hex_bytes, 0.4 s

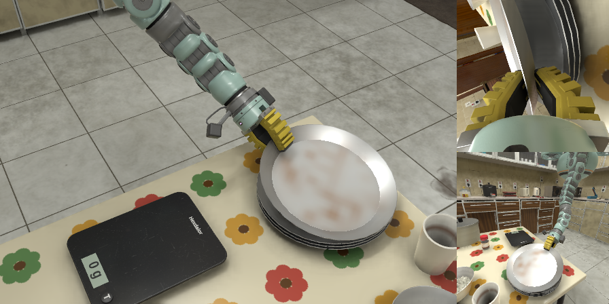R 103 654 694, 67 53 -52, -41 85 33, 4. Camera 726, 1 70 72, 100 -1 0

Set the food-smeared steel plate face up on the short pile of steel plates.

7FE8008007ED8007FFD1B
